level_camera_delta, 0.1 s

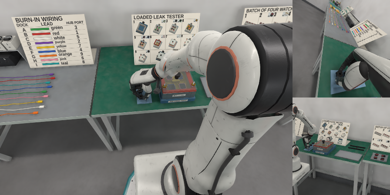R -30 639 477, -1 100 -1, -91 0 41, 10, tips 22 44 176, 22 88 178, 9 62 93, -14 58 82, -30 58 74. Base. Head -6 54. Camera 673, 0 81 59, 100 0 0

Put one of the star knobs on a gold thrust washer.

R501477502500502500490t501511497i501491498m500501497r499502498l500501498 B500500500 E500500
